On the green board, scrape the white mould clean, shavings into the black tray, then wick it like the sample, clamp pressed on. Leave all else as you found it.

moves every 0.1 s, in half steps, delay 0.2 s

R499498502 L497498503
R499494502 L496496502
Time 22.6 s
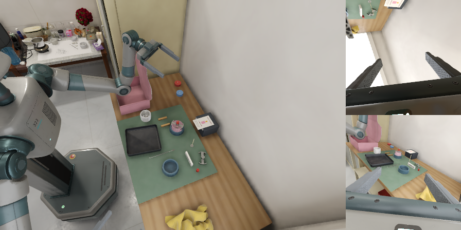C553 R467693265544526586589492456128e375731222 L507648431581526448557484581128e429711458

R497486503e503488500 L496488502e500490500
R496474502e502476501 L496476502e498478499
R496462502e502464501 L497462503e498464499
R496450502e503452500 L497450503e501454498
R499440502e504444495 L499440502e503444500
R499434502e505440494 L497434500e506438499
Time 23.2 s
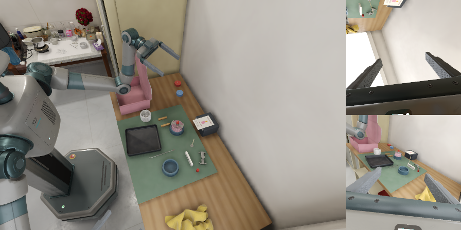C553 R467688265544526586589492456128e375726222 L507642431581526448557484581128e429705458

R499438502e505442497 L497438500e503442500
R496442502e503446500 L496444502e501446498
R496444502e502446501 L497446503e500448500
R496444502e502446501 L497444503e500448500
R499444502e503446500 L497442503e500446500
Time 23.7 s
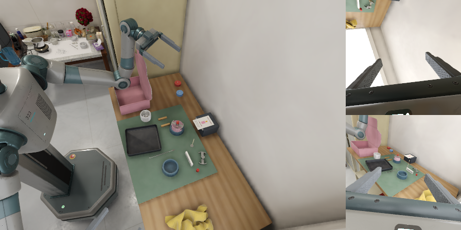C553 R467676265544526586590492456128e375714221 L507631431581526448557485581128e429693458

R499446502e503446500 L496446502e498448499
R499446502e503446500 L496446502e498448499
R496444502e503446500 L496446502e500448497
R496446502e502448501 L497446503e500450497
R496442502e503446500 L497444503e501446498
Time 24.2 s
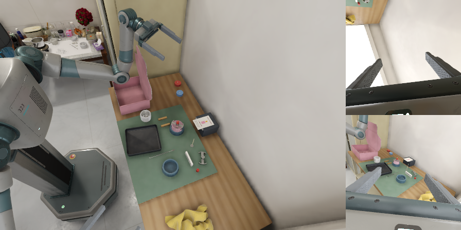C553 R467665265544526586590492456128e375702221 L507620431581526448557485581128e429682459

R497444503e503446500 L497444503e500448500
R497446503e503446500 L496446502e500448500
R497446503e503448500 L496446502e498450499
R497448500e502448501 L496448502e498452499
R497446500e502446501 L496446502e498450499
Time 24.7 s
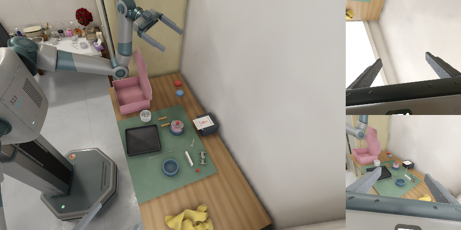C553 R467654265544526586590492456128e375691221 L507608431581526448557485581128e429670459

R497446500e502446501 L497448503e498450499
R497452503e500450503 L497452503e497454497
R497462503e499458504 L497464503e494464498
R497474503 L497476500
hold
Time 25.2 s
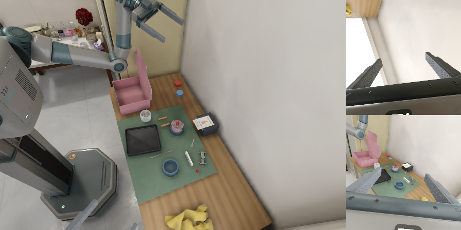C553 R467643265544526586589492456128e375681222 L507598431581526448557484581128e429660458

hold
hold
L497496503
hold
hold
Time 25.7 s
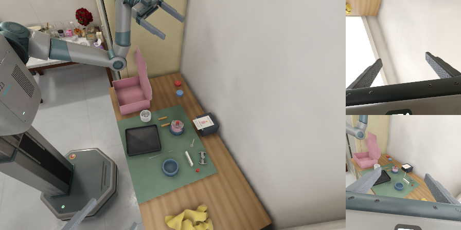C553 R467641265544526586589492456128e375679222 L507596431581526448557485581128e429659458

R496498502
R495498503 B500499501
R493498502500502500500 B500497503
R489496501 B499495505
R486498501500504500500 B499493507
R483496502 B499492508
R480496502500504500500 B498490510
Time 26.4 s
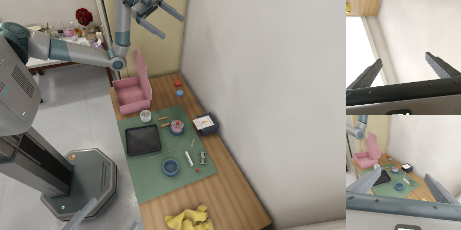C553 R467641265544526586590492456128e375680221 L506596432582526449556485582128e427659458

R480498502500506500500 B498489511
R477498502500506500500 B498488512
R475496502500508500500 B498487513
R473496504500506500500 B498486514
R471498504498508499500 B498485515
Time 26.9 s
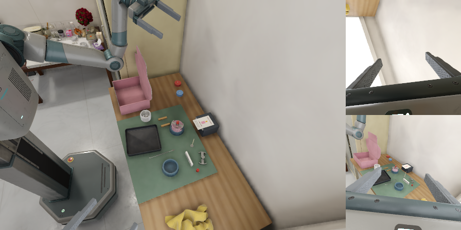C553 R467641265544526586590492456128e377682218 L503596433584526452552485584128e423659456

R469498503500508500500 B498485516
R469498503500508500500 L496498502 B498484516
R469496503500508500500 B498484516
R469498503500508500500 B498484516
R470498501500508500500 B498484516
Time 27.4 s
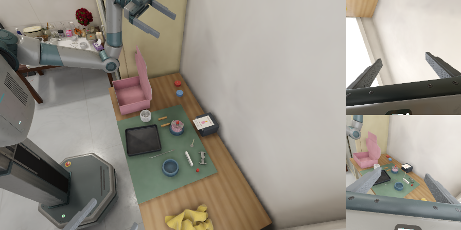C553 R467641265544526586589492456128e380685213 L499596434587526457547485587128e418659452

R469498503500508500500 B498485515
R470496501500506500500 B498485515
R471496504500506500500 B498486514
R473496504501506498500 B498487514
R475498502501506498500 B498488513
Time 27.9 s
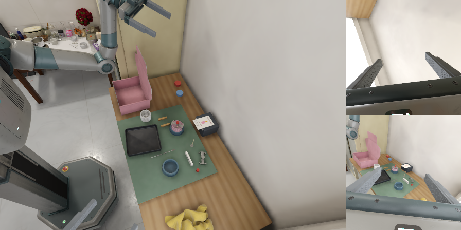C553 R467641264544527586589492456128e383688210 L494596436589526463542485589128e412659449

R476498504500506500500 B498488511
R479498503500506500500 B499490510
R482498500 B499492509
R485498503500504500500 B499493507
R486496504 B499495505
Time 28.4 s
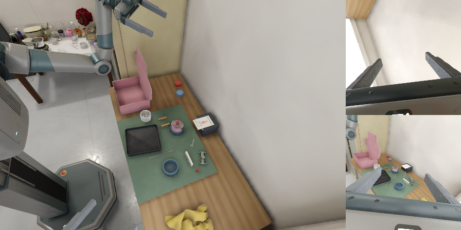C553 R467641264545526586589492456128e385690208 L491595437591526467538484591128e409659446

R489496501 B499497503
B500498502
hold
hold
hold
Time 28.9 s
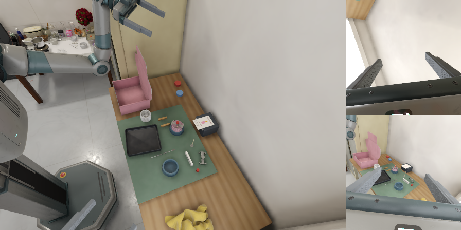C553 R466641264545526586589492456128e386691207 L490596437591526468537484592128e408659446

R496498502
hold
hold
hold
R503510521492492494500
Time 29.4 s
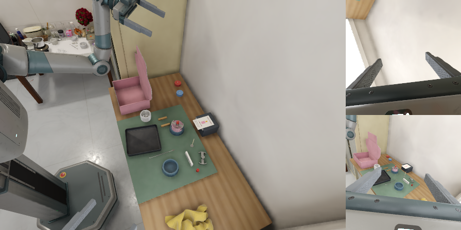C553 R467641264545526586589492456128e386691207 L490596437591526468537484592128e408659446

R510524542485484487500
R516536560477476481500
R519544568474472478500
R519546571474472476500
R519548571474470476500
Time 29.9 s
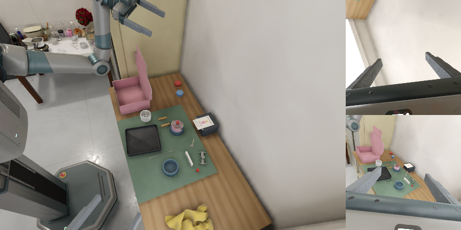C553 R470648274535533587593477471128e391690207 L490596437591526468537485592128e408659446

R519548571474470476500
R521548569472470477493
R519550568472472477500
R519552565472472477484
R519554565471470476500
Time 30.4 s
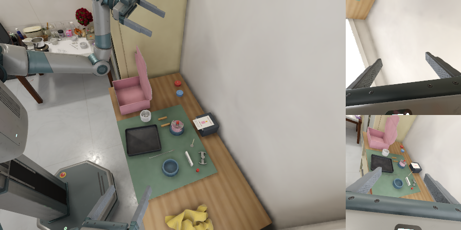C553 R475657288524544587591460495121e402688208 L490596437591526468537484592128e408659446

R520556563471470476489
R519558562472470474500
R520560561474472476489
R520560561474472476500
R521558559472472477489e563492537
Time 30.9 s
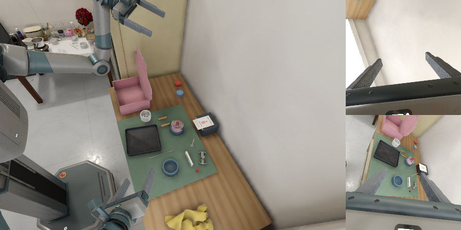C553 R479670301514558580581446524088e414684211 L490596437591526468537485592128e408659446

R521558559472470477500e565494544
R521558559472470477488
R521558559472470474500
R521558559472472474489
R523556560472470474500
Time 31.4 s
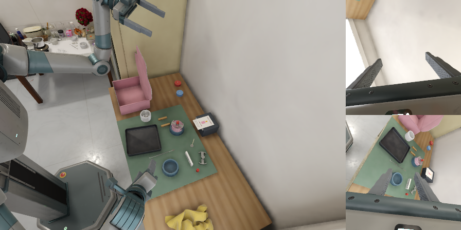C553 R485683314509571570562442552065e427683219 L490596437591526468537485592128e408659446

R524556559472470477489
R524556559472470477500
R524558559474472476489
R524558559474472476500e544506570
R524558556472470474494e539506572
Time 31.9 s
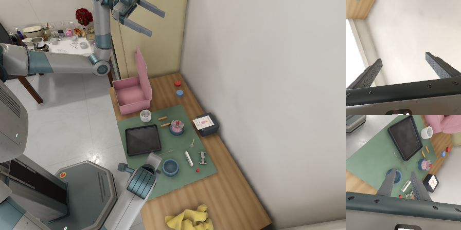C553 R490696327508583556538446575032e439682231 L490596437591526468537485592128e408659446

R525558554472470474500
R525558554474470476500
R525560554472470477500
R525560552472472477500
R525560552472472474500
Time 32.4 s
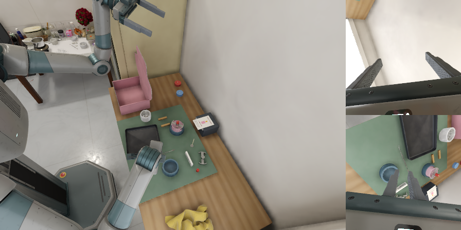C553 R496709338513591540511458590026e446682245 L490596437591526468537485592128e408659446

R525562552472470474500
R525562552474470476500e518504569
R525560552474470476500
R526560550474470476500
R526560550474470476500
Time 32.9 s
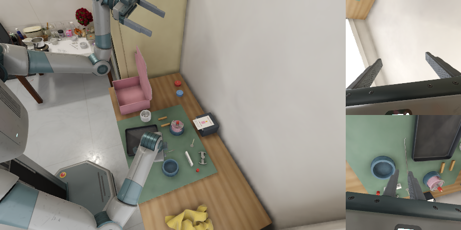C553 R502723350522594525484478596026e451682259 L490596437591526468537485592128e408659446

R524556546475472477500
R521548541478476479500
R514530527486484486500
hold
hold
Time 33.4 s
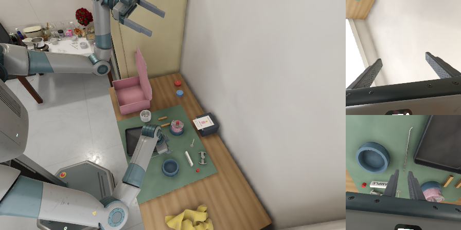C553 R507735359532594514464499593026e454682271 L490596437591526468537485592128e408659446

hold
hold
hold
hold
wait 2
R496498499
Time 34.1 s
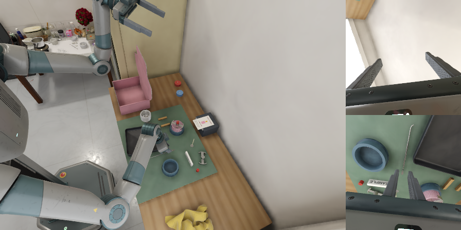C553 R507735360533593513463500593026e454682272 L490596437591526468537485592128e408659446

hold
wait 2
R506514499
R513532503500502500500e493510518
R516540503e491512521
R513538503
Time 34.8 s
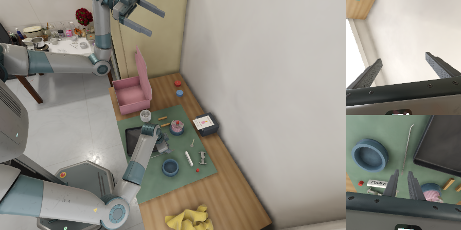C553 R508738360533593513463500593026e454682272 L490596437591526468537485592128e408659446

R510528503
R507520501
R504512501
hold
hold
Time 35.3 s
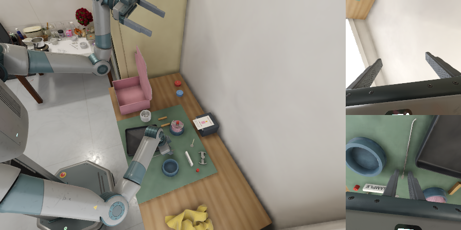C553 R511744360533593513464500593026e452684274 L490596437591526468537485592128e408659446

hold
R498500499500502500474
hold
hold
hold
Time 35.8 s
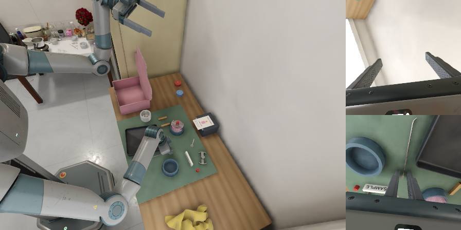C553 R511744360533593513464500593002e452684274 L490596437591526468537485592128e408659446

hold
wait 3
R490478497 L501516486511510499500
R483454496 L503534474523520498500
R480442499506508508500 L507548464530528499500
R481444505513518519500 L505552460534532497500
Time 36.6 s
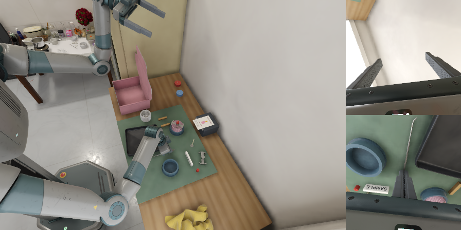C553 R510741360533593513465500594001e453683274 L490598436590528465541480589128e407660446

R484452510518526528500e506496518 L506554458534532497500
R484456516520530532500 L508558460535534498495
R485458518522530533500 L506558461535534498500
R485458521520530532500 L505558463535534498486
R484460526520530532500 L502558463534532497500
